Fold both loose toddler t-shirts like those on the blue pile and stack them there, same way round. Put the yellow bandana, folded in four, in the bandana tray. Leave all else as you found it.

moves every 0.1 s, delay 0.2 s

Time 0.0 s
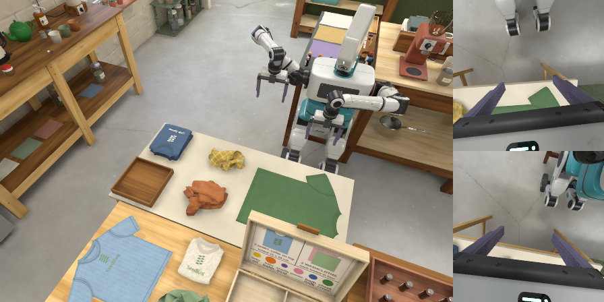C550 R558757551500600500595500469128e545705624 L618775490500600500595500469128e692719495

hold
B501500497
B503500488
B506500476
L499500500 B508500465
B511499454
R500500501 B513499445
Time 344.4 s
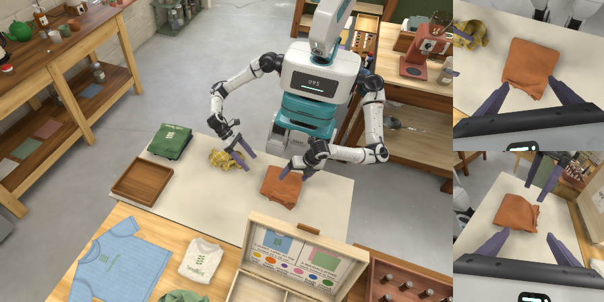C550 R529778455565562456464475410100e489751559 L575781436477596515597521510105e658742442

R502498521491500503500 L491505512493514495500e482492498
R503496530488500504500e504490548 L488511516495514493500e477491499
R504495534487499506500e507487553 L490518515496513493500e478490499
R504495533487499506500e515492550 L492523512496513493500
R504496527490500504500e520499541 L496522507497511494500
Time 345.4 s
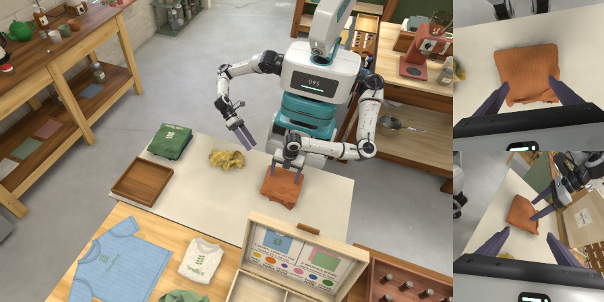C550 R531775478557552437469443424100e497747596 L569794445500600500593500462105e643736441

hold
R500501500500500500500 L500500500
hold
hold
L500503500
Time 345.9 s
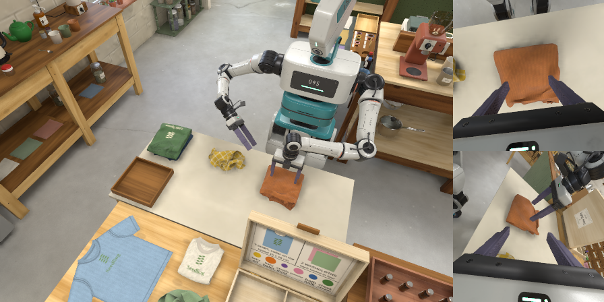C550 R531775479557553437470442424100e497746596 L569794445500600500593500462105e643736441

L500507500
L500511500
L500514500
L500516500
L500516500
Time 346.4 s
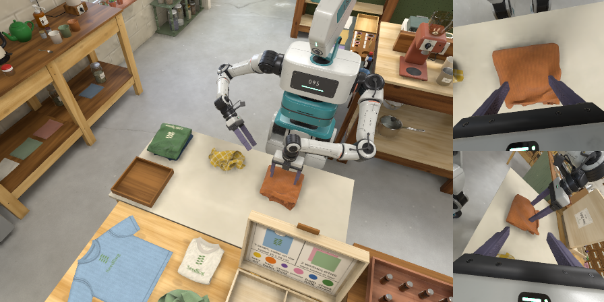C550 R531775479557553437469443424100e497747596 L569797445500600501593500463105e643737441

L500515500
L500515500
L500513500
L500509500
L500505500
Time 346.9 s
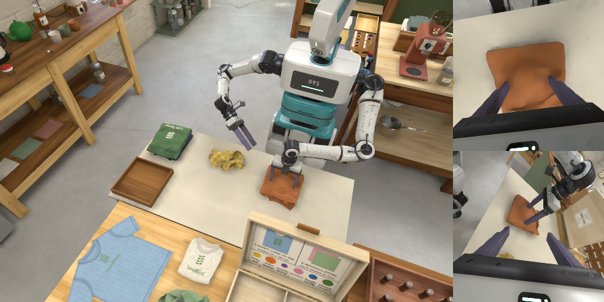C550 R531775479557553437470443424100e497747596 L569805445500600501593500463105e643740443

L500503500
hold
hold
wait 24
L500502500500497500500
L500502500500492500500
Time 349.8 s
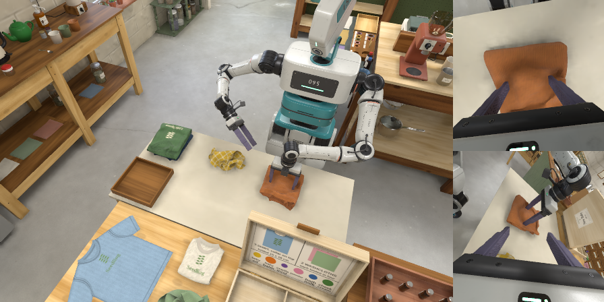C550 R531775479557553437470442424100e497747596 L568807445500600501593500463105e644741443

L500502500500487500500
L501502500500483500500
L501502500500482499500
L501502499500482499500
L500502500500481499500e499507504
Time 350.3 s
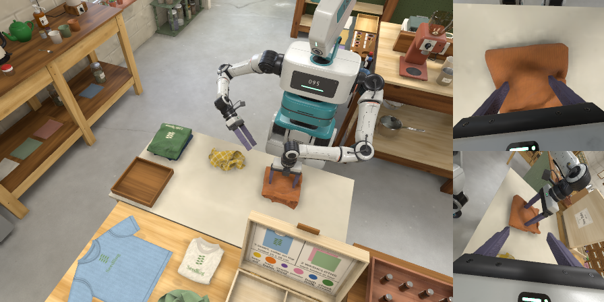C550 R531775479557553437470442424100e497747596 L568807445499600501598501479105e644742444

L501502500500481500500
L501502500500481500500
L501502499500481499500
L501502500500481499500
L501502500500481499500
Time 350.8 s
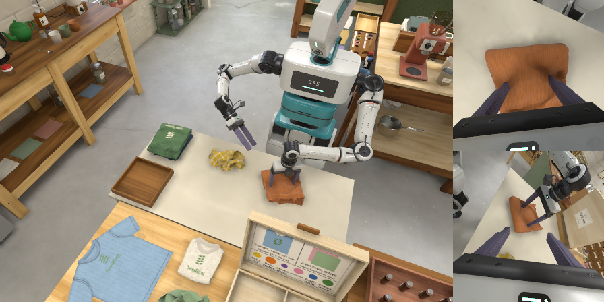C550 R531775479557553437470442424100e497747596 L568807445499600500599501516105e644745445

L501502500500481500500
L501502499500481500500
L501502499500481499500e499507505
L501502500500481499500
L501502500500481499500
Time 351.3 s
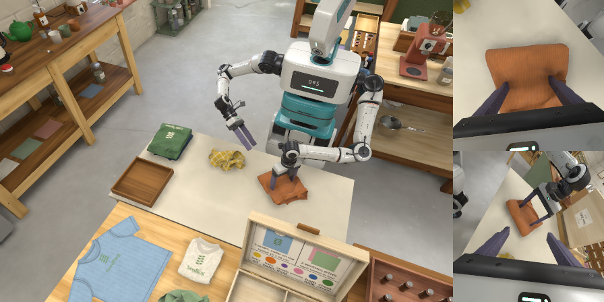C550 R531775479557553437470442424100e497747596 L568807445499600500587501549105e644746446

L501502500500481500500
L501502500500481500500
L501502500500481499500
L501502500500481499500
L501502500501481500500
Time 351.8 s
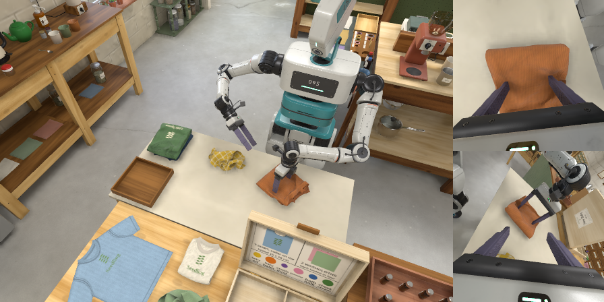C550 R531775479557553437470442424100e497747596 L568807445499600500566501575105e643749448

L501502500501481500500
L501502499500481499500
L501502500500481499500
L501502500500481500500e501499500
L501502500500481500500
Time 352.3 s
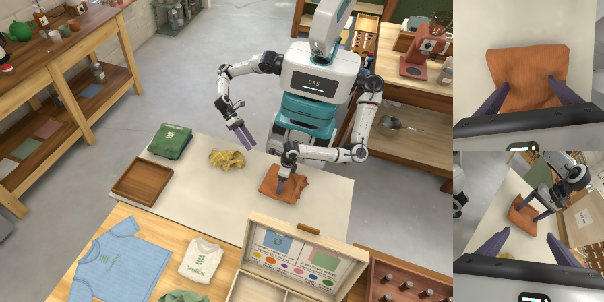C550 R531775479557553437470442424100e497747596 L568807445500600500537500593105e643751450

L502502501500481499500
L502502502501481499500
L502502501501481500500e501501500
L502502502500481500500e502498497
L502502502500482500500
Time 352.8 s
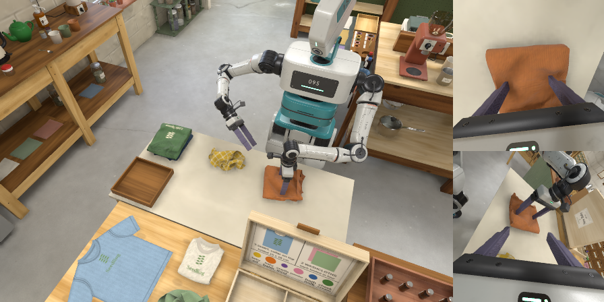C550 R531775479557553437469442424100e498746596 L568807446500600500503500600105e643752451

L502502503501482500500
L502502503501481499500e501500500
L502502504500481499500e502497497
L503502504500481500500e503500499
L503502504501481500500e503504502
